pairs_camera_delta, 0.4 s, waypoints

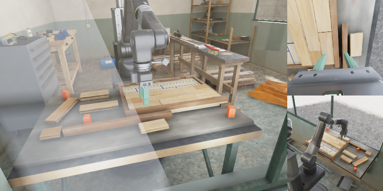R 1 10 742, 4 90 44, 23 42 -88, 60. Base. Camera 1226, -5 -90 -43

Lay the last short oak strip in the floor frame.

position x=+24 y=+62 z=-72 rotation rx=-0.4 ry=-0.3 rz=-0.4 | base forward=+0 left=+0 turn_left=+0.0
